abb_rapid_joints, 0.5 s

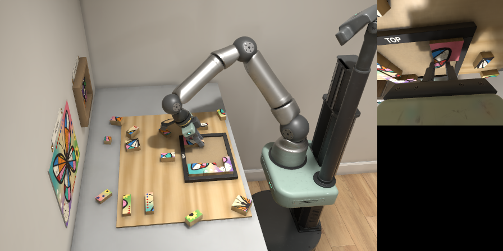R joints 46 40 65 103 -25 90 29, 427 1 37, -50 0 -87, 0 -100 0, 26. Torso joints 308. Base. Camera 597 1153 1066, -8 -77 -63, -100 10 1
MoveAbsJ [46.3,40.1,65.4,102.7,-24.6,90.4,29.4], vmax, fine, tool0;
g_MoveTo 26.1;
Set_torso [308.1];
Set_base [0.0,0.0,0.0];

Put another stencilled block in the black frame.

MoveAbsJ [46.6,39.5,65.8,102.3,-24.1,91.2,29.1], vmax, fine, tool0;
g_MoveTo 41.1;
Set_base [0.0,0.1,0.0];
